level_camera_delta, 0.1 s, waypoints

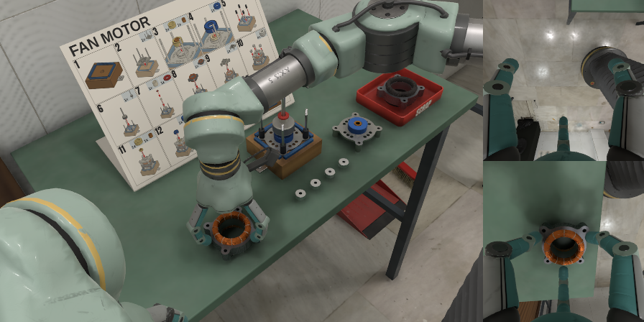R -66 633 455, 1 100 0, 3 0 -100, 78, tips 0 -47 146, 40 23 146, -41 24 146. L -127 445 124, 0 100 0, 35 0 94, 142, tips 0 82 147, 71 -41 147, -71 -41 147. Base. Camera 676, -5 72 69, 100 7 0

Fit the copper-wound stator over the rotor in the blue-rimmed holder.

R500499500499499501489t500504500i497498500m504498500 L500500501500500500500 B500500500
